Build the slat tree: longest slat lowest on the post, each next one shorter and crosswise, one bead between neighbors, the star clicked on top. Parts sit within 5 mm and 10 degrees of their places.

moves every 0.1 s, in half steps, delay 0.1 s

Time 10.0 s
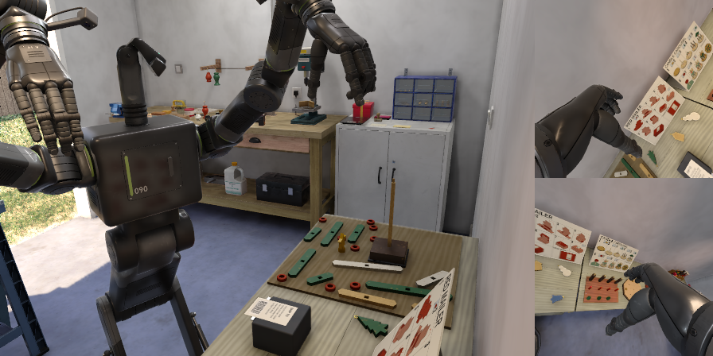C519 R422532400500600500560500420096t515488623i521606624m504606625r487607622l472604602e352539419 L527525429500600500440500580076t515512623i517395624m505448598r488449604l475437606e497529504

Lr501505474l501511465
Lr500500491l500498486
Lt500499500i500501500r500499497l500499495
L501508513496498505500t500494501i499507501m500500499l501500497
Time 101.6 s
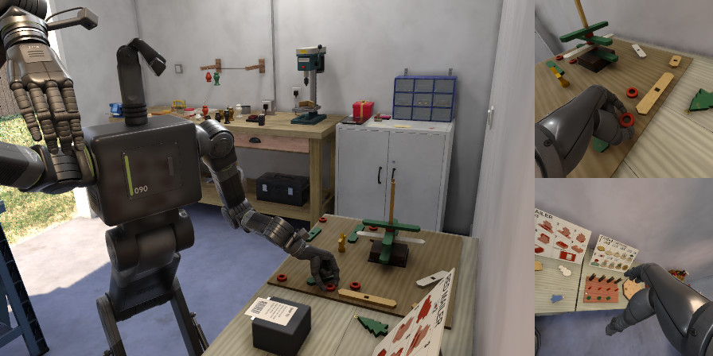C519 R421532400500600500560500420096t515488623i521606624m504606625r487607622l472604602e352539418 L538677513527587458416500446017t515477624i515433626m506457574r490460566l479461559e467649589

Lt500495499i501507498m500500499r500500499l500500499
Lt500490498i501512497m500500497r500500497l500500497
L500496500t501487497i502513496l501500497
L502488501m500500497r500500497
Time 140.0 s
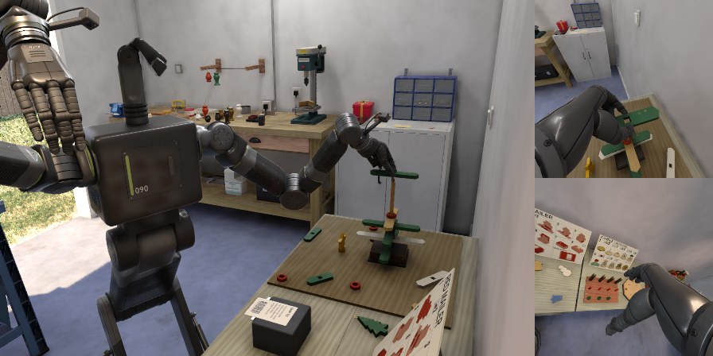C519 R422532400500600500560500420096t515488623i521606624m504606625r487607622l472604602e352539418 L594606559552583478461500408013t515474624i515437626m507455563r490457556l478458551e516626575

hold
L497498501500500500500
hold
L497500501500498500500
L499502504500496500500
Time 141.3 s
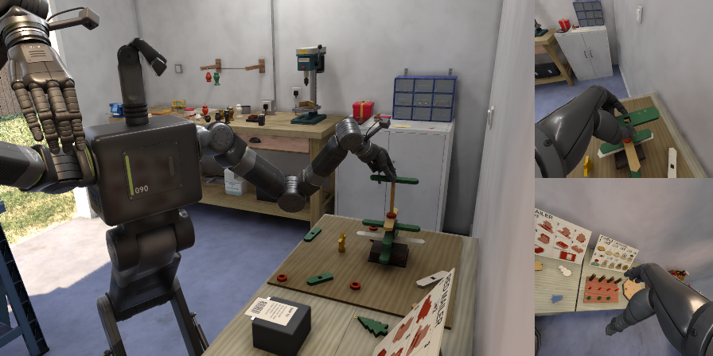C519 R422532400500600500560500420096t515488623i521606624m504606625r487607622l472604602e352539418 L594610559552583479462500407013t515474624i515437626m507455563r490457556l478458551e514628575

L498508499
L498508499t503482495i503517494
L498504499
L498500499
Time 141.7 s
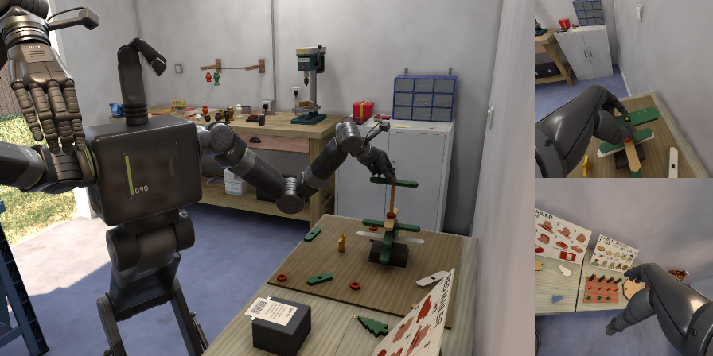C519 R422532400500600500560500420096t515488623i521606624m504606625r487607622l472604602e352539418 L594612559552583479462500407013t515474624i515437626m507455563r490457556l478458551e513629575

hold
hold
hold
hold
L498500499
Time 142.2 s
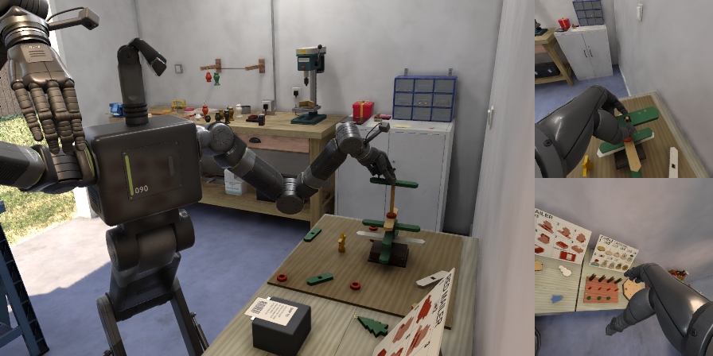C519 R422532400500600500560500420096t515488623i521606624m504606625r487607622l472604602e352539418 L594612559552583479462500407013t516474624i515437626m507455563r490457556l478458551e513630575

hold
hold
hold
L498512499e493504508
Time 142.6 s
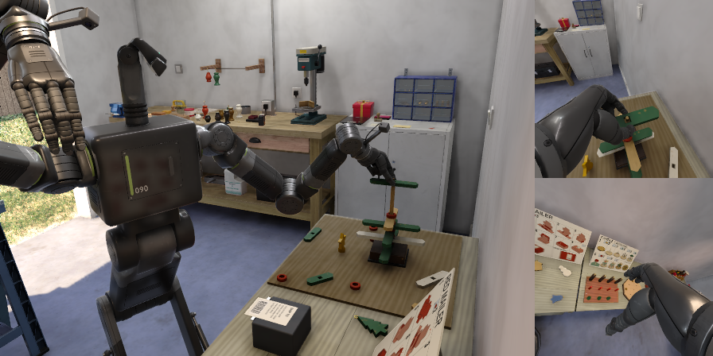C519 R422532400500600500560500420096t515488623i521606624m504606625r487607622l472604602e352539418 L594613559552583479462500407013t516474624i515437626m507455563r490457556l478458551e513630575

L498528499
L498548499
L498560499
L498574499
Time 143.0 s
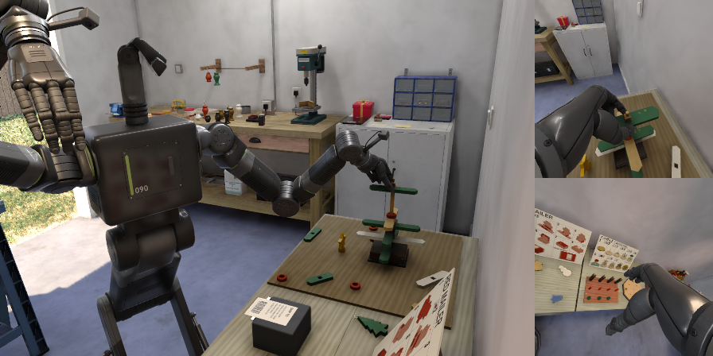C519 R422532400500600500560500420096t515488623i521606624m504606625r487607622l472604602e352539418 L594620559552583479462500407013t516474624i515437626m507455563r490457556l478458551e510632576

L497576501e461530507
L497566501e467524509
L498550499
L498530499
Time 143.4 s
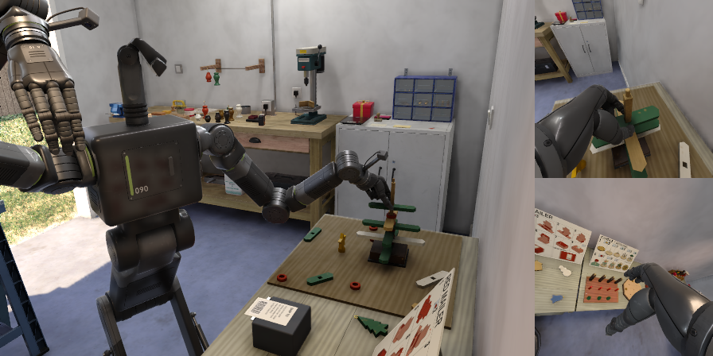C519 R422532400500600500560500420096t515488623i521606624m504606625r487607622l472604602e352539418 L594635559552583479462500407013t516474624i515437626m507455563r490457556l478458551e502639577

L498516499
hold
L498500499
hold
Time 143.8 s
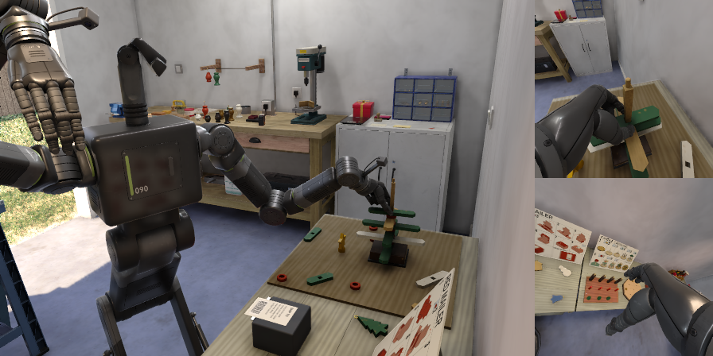C519 R422532400500600500560500420096t515488623i521606624m504606625r487607622l472604602e352539418 L594638559552583479462500407013t517474624i516437626m507455563r490457556l478458551e499640577

L500500500
Lt500487497i502513496
Lt500495499i501504499
L500498500t500501500i500499500
Lt500501500i500499500
L500496500t500502500i499498500
L498494499t500502500i500498500
L496490500t500505500i500493500m500500502r500501501l500501501
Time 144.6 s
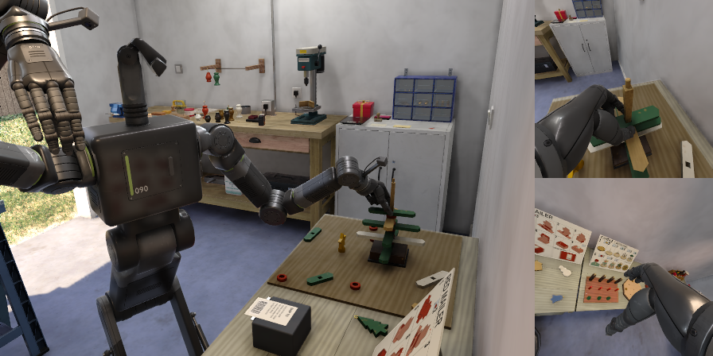C519 R422532400500600500560500420096t515488623i521606624m504606625r487607622l472604602e352539418 L594638559552583479462500407017t517477624i515435626m507455563r490457556l478458551e499640577

L489482502t499510500i500488500m500501506r500501502l500500503
L481474506t499507500m500502507r500502506l500501504
L473472509502504501500t499503500m500501507r500501504l501502506
L466476511501510503500m499500505r500502506
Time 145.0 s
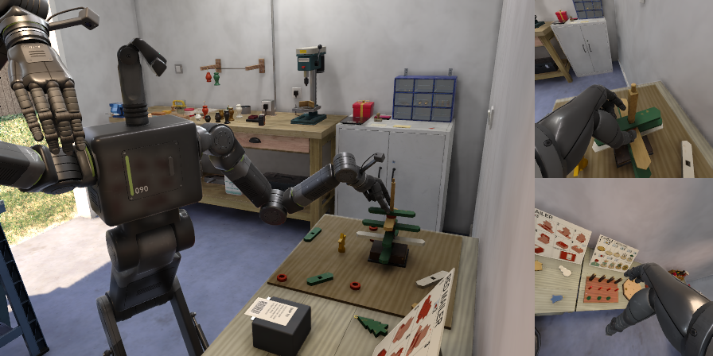C519 R422532400500600500560500420096t515488623i521606624m504606625r487607622l472604602e352539418 L590634560552583479462500408030t516485624i515423626m507457570r490459560l478459555e499640578

L460482500501518503500m499499504r500501505l501501502
L454488485499522502500l500500502e474508525
L454496468500526500500
L453506455502530501500r500500501
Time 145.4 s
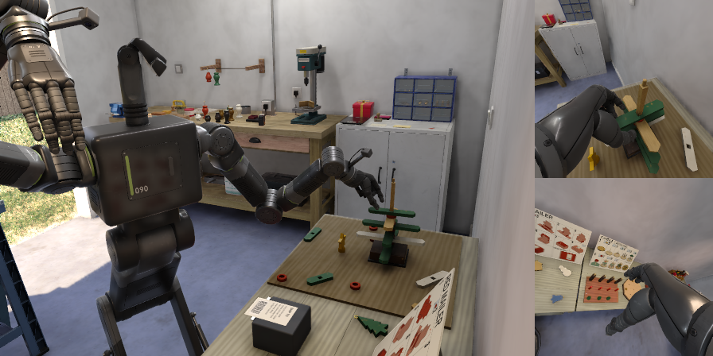C519 R422532400500600500560500420096t515488623i521606624m504606625r487607622l472604602e352539418 L583631559548584473451500413030t515484624i515423626m506456574r490460565l478460558e496641581

L453522442501534503500
L453538436501534503500l501501501
L457552431501534503500e451516512
L458562429501534503500e453514512
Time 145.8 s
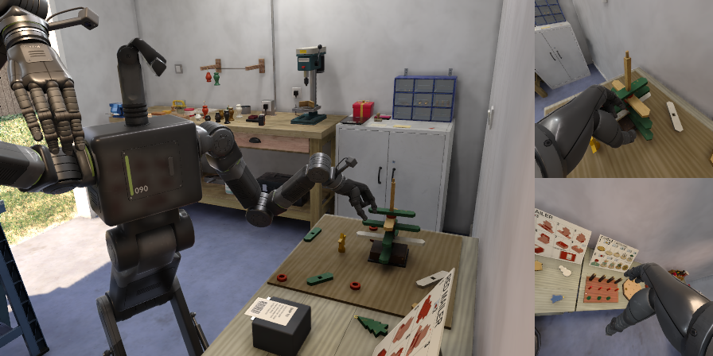C519 R422532400500600500560500420096t515488623i521606624m504606625r487607622l472604602e352539418 L573637547539584463431500427030t515484624i515422626m506456574r490460566l479461560e488645583

L461568426501534503500e454514509
L462574424502532501500e456514503
L466576426502530501500
L468578431501526503500
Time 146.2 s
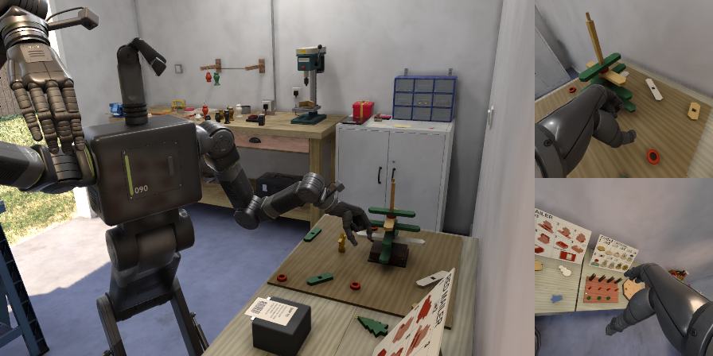C519 R422532400500600500560500420096t515488623i521606624m504606625r487607622l472604602e352539418 L564652531529586457416500445030t515484624i515422626m506456574r490460566l479461560e478648585

L472572437501522503500
L476564444502518501500
L481554453502514501500
L485542465502512501500e495502496
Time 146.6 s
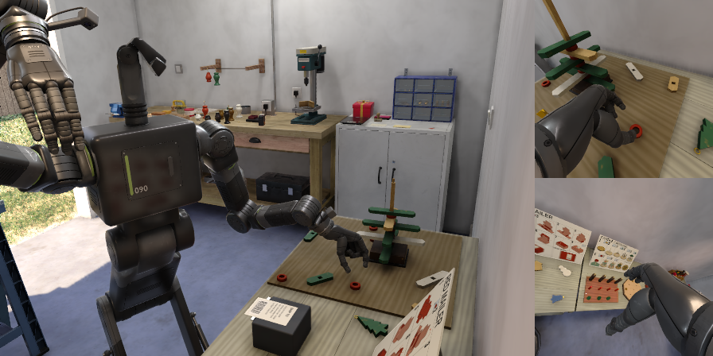C519 R422532400500600500560500420096t515488623i521606624m504606625r487607622l472604602e352539418 L558667518521586454409500458030t515484624i515422626m506456574r490460566l479461560e472650583

L492522480
hold
hold
L500498500
hold
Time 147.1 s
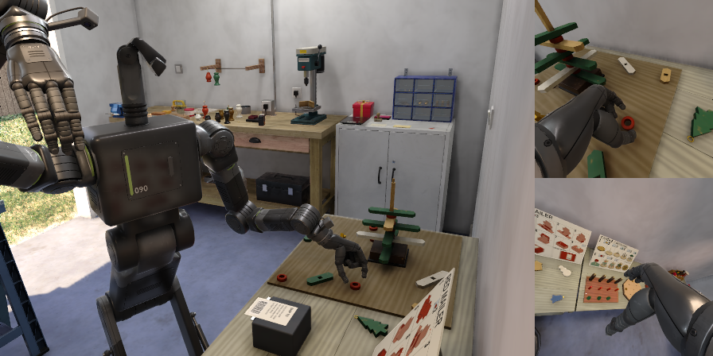C519 R422532400500600500560500420096t515488623i521606624m504606625r487607622l472604602e352539418 L557671514519587454408500462030t515484624i515422626m506456574r490460566l479461560e471650582

hold
L502500501
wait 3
L500510500t500495500i500506500
L500524500
L500528500i500506500
L500522500t500496500i500507500
